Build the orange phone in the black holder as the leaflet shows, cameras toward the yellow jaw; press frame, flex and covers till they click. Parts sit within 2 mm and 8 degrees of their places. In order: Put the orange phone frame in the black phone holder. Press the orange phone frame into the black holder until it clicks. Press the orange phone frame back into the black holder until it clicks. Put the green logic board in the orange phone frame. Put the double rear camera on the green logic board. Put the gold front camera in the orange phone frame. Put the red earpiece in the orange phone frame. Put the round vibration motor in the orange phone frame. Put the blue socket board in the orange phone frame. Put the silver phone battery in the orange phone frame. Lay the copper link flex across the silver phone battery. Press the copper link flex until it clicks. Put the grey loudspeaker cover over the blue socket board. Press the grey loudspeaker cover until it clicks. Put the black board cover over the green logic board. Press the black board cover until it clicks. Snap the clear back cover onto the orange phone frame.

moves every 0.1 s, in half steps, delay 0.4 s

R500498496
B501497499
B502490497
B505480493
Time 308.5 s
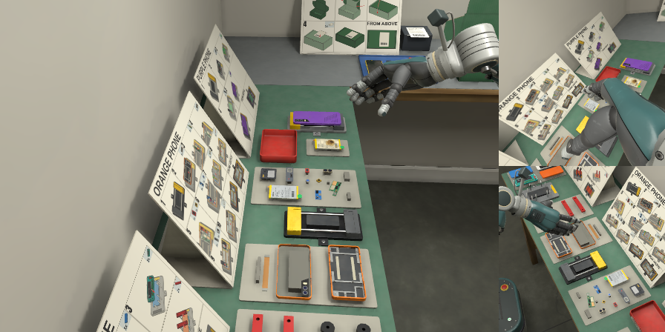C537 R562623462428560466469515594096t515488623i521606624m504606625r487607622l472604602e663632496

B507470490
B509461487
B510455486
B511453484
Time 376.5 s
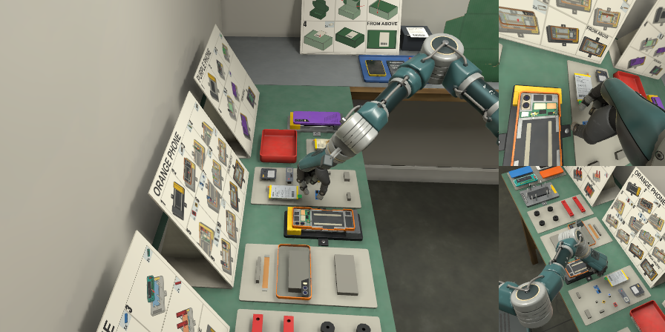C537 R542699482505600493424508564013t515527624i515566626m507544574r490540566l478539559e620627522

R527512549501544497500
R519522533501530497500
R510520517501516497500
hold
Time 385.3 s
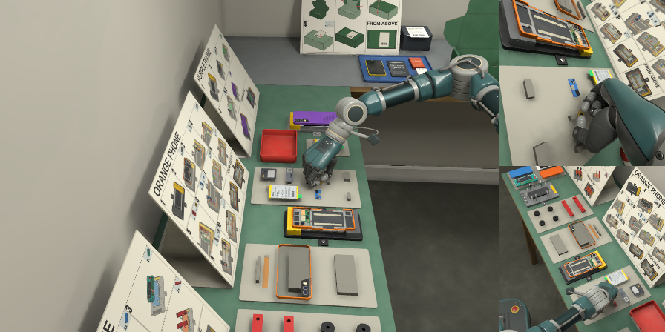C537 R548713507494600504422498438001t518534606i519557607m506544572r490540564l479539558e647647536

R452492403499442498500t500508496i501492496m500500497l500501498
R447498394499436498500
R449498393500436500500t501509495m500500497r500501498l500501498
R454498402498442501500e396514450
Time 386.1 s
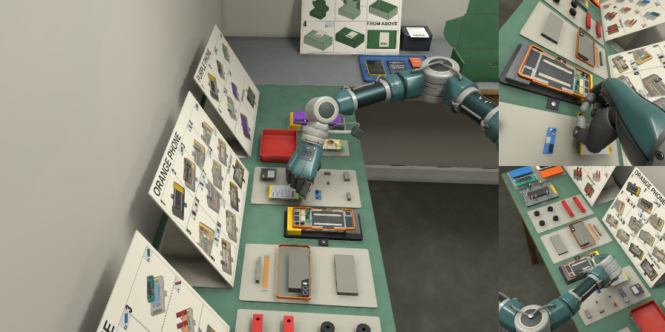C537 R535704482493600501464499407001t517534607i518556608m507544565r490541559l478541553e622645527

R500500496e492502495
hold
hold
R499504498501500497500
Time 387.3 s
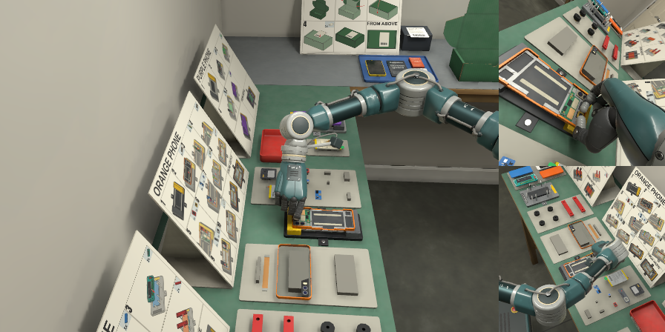C537 R528707469494600499491499400001t517534607i518556608m507545562r490542556l478542551e607648518

hold
hold
hold
R503498498500502500500
hold
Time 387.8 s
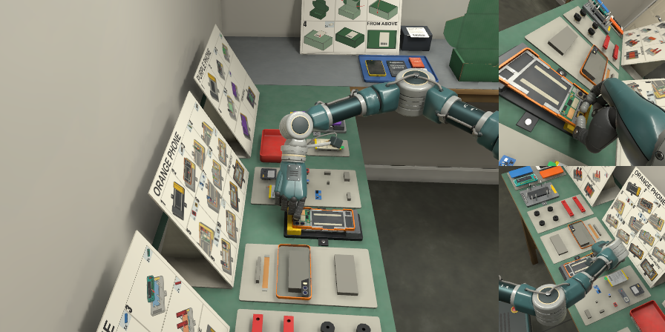C537 R528707469495600500492500400001t517534607i518556608m507545562r490542556l478542551e606648518

R502498499500502500500
R501500497500502500500
hold
hold
hold
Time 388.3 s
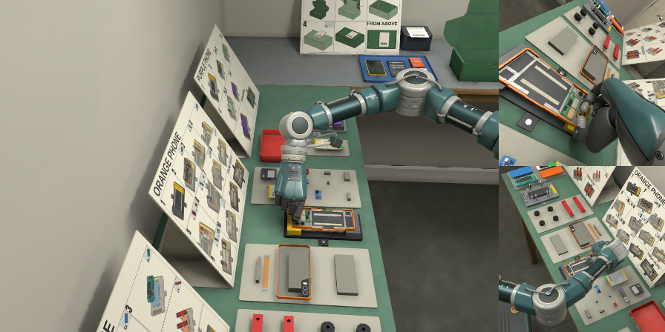C537 R529707469495600500491500400001t517534607i518556608m507545562r490542556l478542551e606648518

Rt501504498i501496498
Rt501500500i500499500
Rt500499500i500501500
Rt500498500i500502500
Rt500497501i500503500
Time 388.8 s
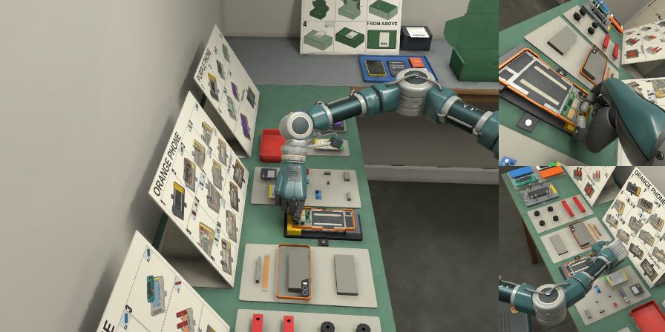C537 R529707469495600500491500400001t517534607i518556608m507545562r490542556l478542551e606648518

Rt500498500i500505500m500499504r500500503l501498502
Rt499500500m500499506r500499504l500499502
Rt500501500l500499502
R502496499m500500503l500500502
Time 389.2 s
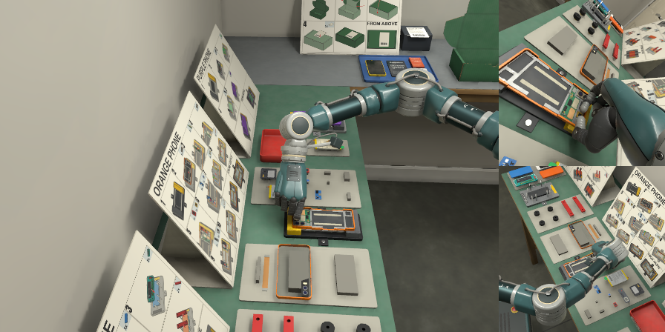C537 R529707469495600500491500400003t518533607i519557608m507545562r490542556l478542551e606648518

R501488497i499500500r500500502
R496482498m500500502
R487480498m500500503r500498503l500500502
R486484499r500498503
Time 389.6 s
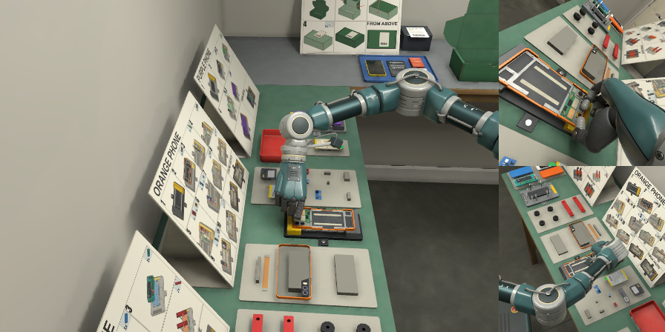C537 R529707469495600500491500400005t517533607i519562608m507544568r490541560l478541553e606648518

Rm500500502r500499503
Rm500500502r500500502l500500502
Rm500500502r500500502
Rm500500502r500500502
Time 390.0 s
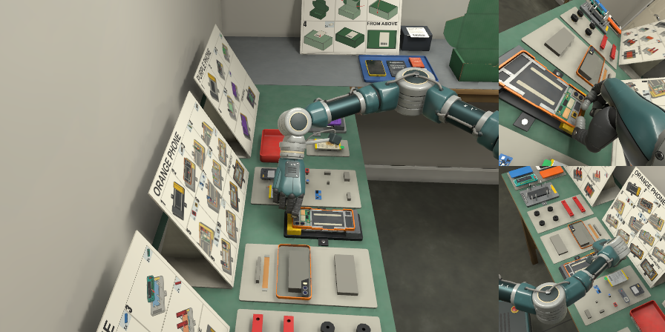C537 R527704469495600500490500400005t518533607i518562608m507544570r490540562l478541555e606647517

R502498499500502500500t500498500i500501500l501498502
R504500511500512500500
R510500529500526500500l501499502e529490522
R518500550500542500500
R523500563500554500500
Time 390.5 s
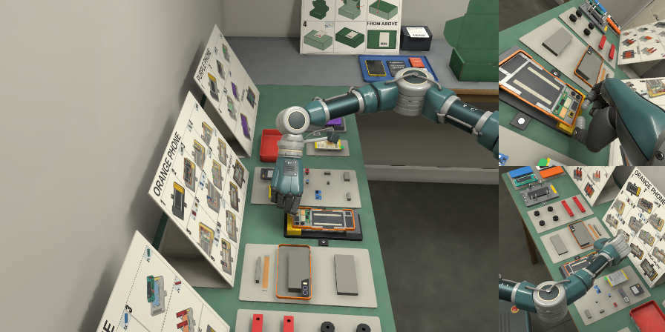C537 R526703469495600500491500400004t518533607i518562608m507543573r490540566l478541558e605647516

R525500574500562500500
R525500578502566499500e576482539
R525498578503568501500e575476532
R527498577501570502500e571472526
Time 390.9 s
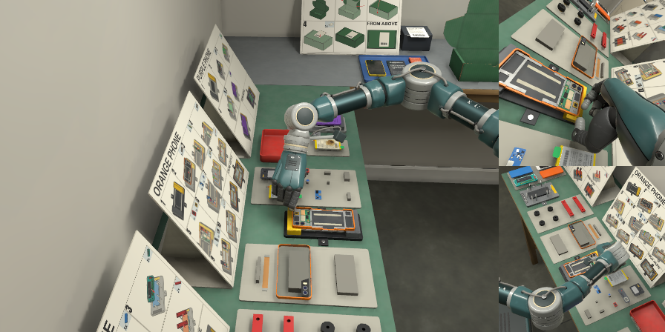C537 R528703476496600501470500405007t517531607i518563608m507544574r490540566l479539560e611645521

R527498577501570502500
R526498580501568502500
R525498578503568501500
R525500578503568501500e548496511
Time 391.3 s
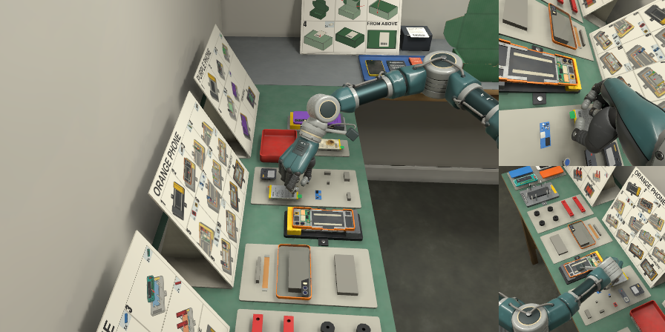C537 R533704492497600503431500428007t517531607i518563608m507544574r490540566l479539560e626641529

R524498572503564501500e542514512
R521500564501558502500e537518511
R515506549501544502500e522510506
R510512533503530501500e511508503
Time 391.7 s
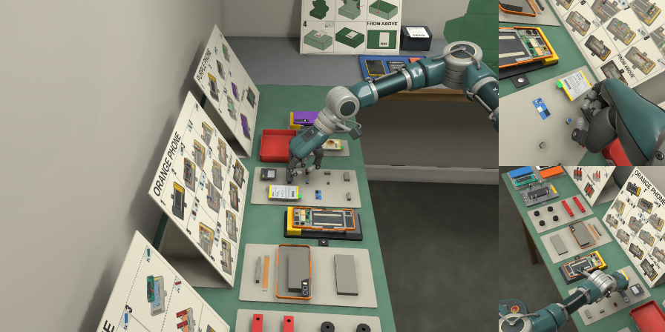C537 R538703509498600504405499468007t517531607i518563608m507544574r490540566l479539560e639637532

R506510515503516501500
hold
hold
hold
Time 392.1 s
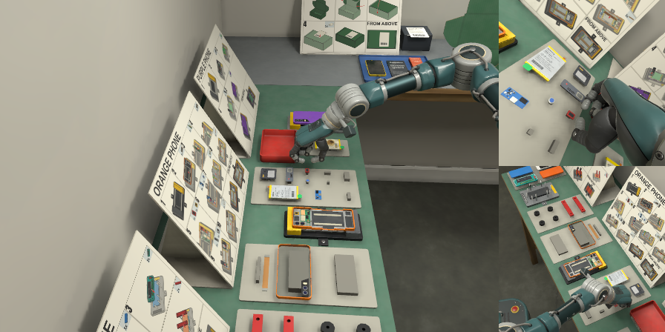C537 R541704521498600505400498503007t517531607i518563608m507544574r490540566l479539560e646639534

R497512483502498499500
R494526471502496499500
R494528474
R498520489500498500500
hold
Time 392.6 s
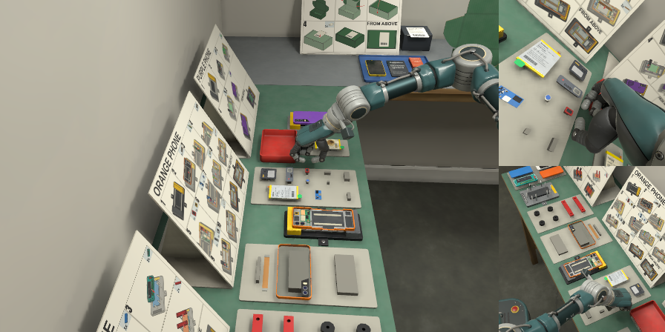C537 R542705522498600506400498507007t517531607i518563608m507544574r490540566l479539560e646640535

hold
R501498497
hold
hold
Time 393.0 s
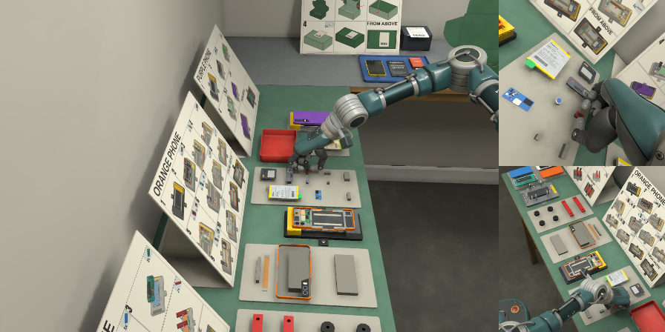C537 R541710519499600506400498505007t517531607i518563608m507544574r490540566l479539560e644641534

Rt500505500i501494500
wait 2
Ri500494499
Rt500499498i500498498
Rt501501497i501496497m500500498r500501498l500500498
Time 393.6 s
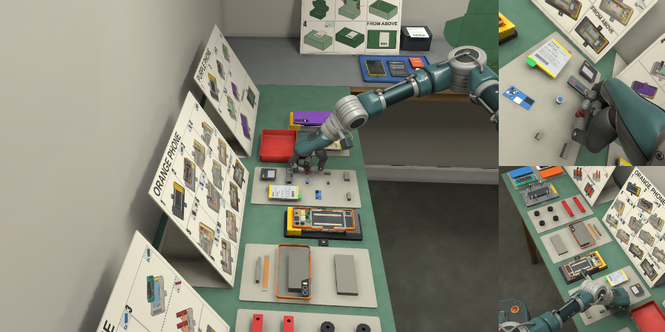C537 R541711519499600506400498505006t518532607i518562608m507544574r490540566l479539560e644641534

R502496499t501502497m500500497r500500497
R502486499t501505498i501496499m500500497l500500497
R499472487t500505498i501495498m500500497r500500497
R494460466t500506498i501494498m500500497r500500497l501501498
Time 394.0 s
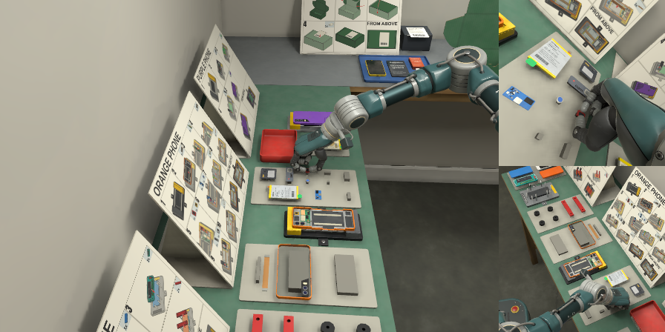C537 R541711519499600506400498505001t517534607i518556609m507544574r490540566l479539560e644641534

R487462438500502500500t500507497i501493497m500500497r500500497l501501498e473476490
R480478412t501508496i501492496m500500497r500500497l501501498e457476486
R475494391e439478480
R473500384500502500500t501509496i501491495m500500497r500500497l500500498e429482474
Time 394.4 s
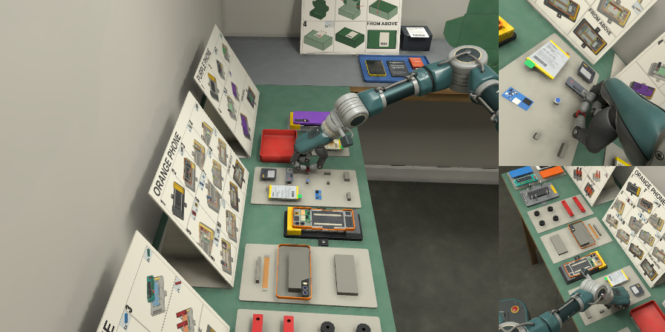C537 R541708518498600506400498505001t518534606i519556608m507544570r490540563l479539557e644640534

R471498380e422480467
R473498379500502500500
R474498385m500501498r499501498l500501498
R476498393500502500500
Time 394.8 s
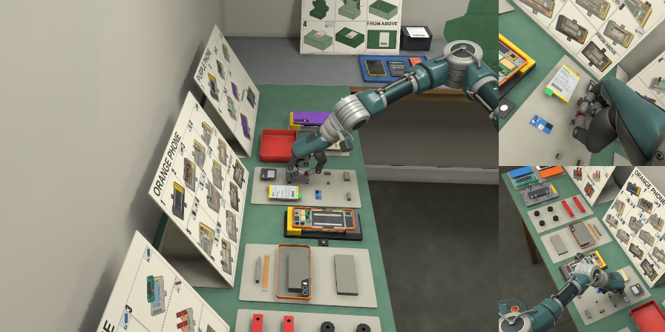C537 R537704503499600506400498506000t518534606i519556609m507544567r491540560l479540555e636636532

R480502412
R486508434r500502499l500501499e453496467
R493508460
hold
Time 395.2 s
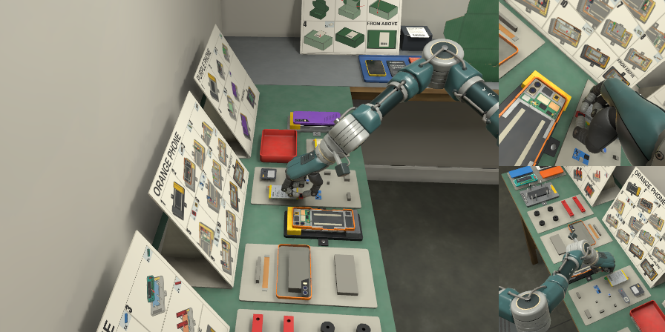C537 R532704479499600506400499507001t517534607i519556609m507544564r490540558l479540553e621632524

hold
hold
R501500497
hold
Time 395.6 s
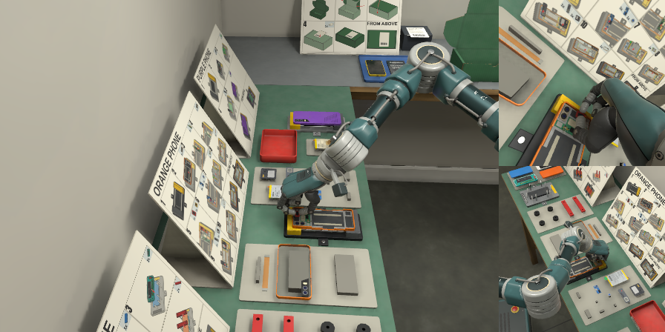C537 R529705465499600506400499508001t517534607i519555609m507545563r490542556l478542551e611631517

R500500496
hold
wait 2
R502504499497518499500
R502508499496532500500
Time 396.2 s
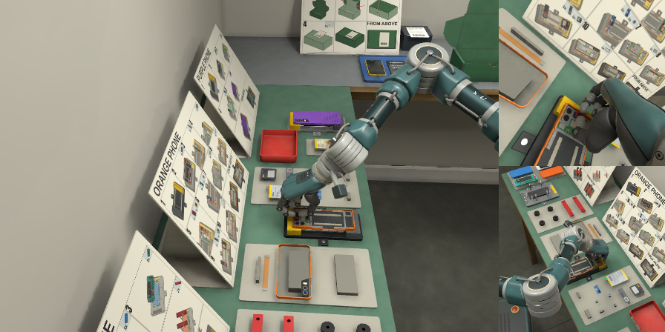C537 R529705465499600506400499508001t517534607i519555609m507545563r490542556l478542551e610631517

R502506499497526502500
hold
R502498499500502500500
hold
hold
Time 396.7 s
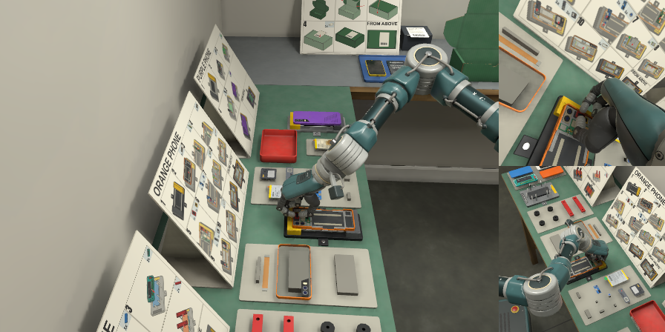C537 R529706465500600504402500519001t517534607i519555609m507545563r490542556l478542551e609632516

R501500497
R501500497499498498500
hold
hold
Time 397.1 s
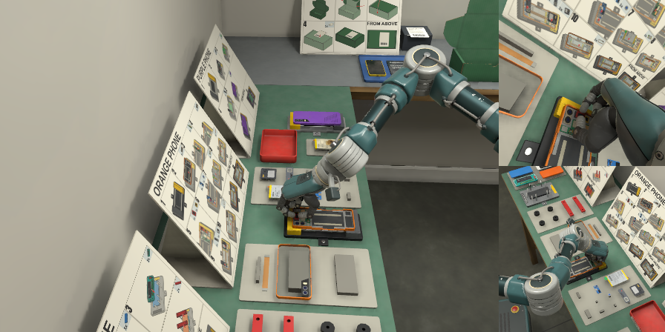C537 R529706465500600503403499523001t517534607i519555609m507545563r490542556l478542551e608632516

hold
R500500500498502501500
R500500500498504501500
hold
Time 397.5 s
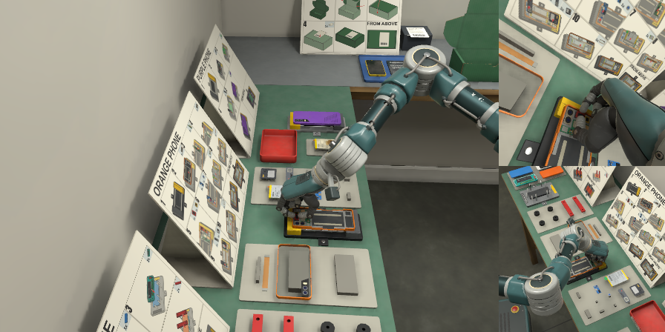C537 R529706465501600503403500522001t517534607i519555609m507545563r490542556l478542551e608632516

hold
Rt501507496i501494496r500501500
Rt500503499i500498499r500501500
Rt500499500i500501500r500499500
Rt500498500i500502500r500499500
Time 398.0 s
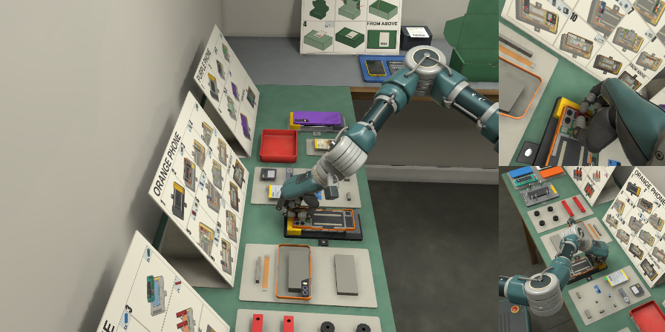C537 R529706465500600502403500524001t517534607i519555609m507545563r490542556l478542551e608633516

Rt500498500i500503500
Rt500497500i500503500
Rt500498500i500503500
Rt500501500
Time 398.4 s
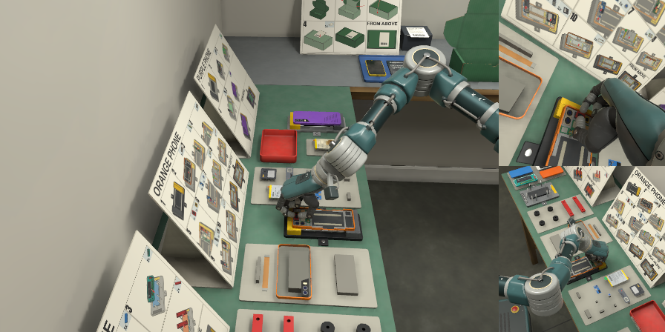C537 R529706465500600502403500524001t517533607i519555608m507545563r490543556l478542551e608633516

R501496497t500501500
R501492497t500502500i499502500m500499504r500498502l500499501
R502486499m500498507r500499506l501498505
R504482507m500498508r500499505l500498504
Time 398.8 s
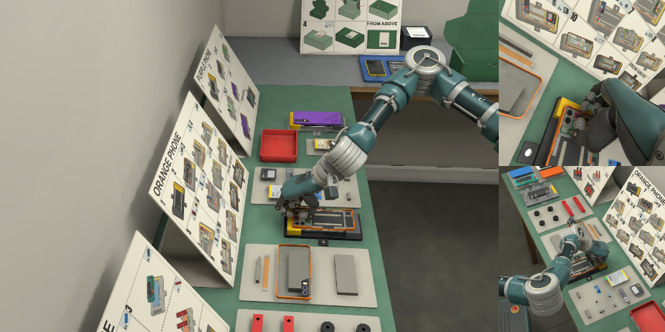C537 R529707465501600502403500524006t517531607i519558608m507545563r490542556l478542551e608633516

R505482513m499500506r500500504l501498506
R505488509t500501499m499501504r500500502
R504496502m500500502r500500502l501499504
Rm500501502r500500502l500500502
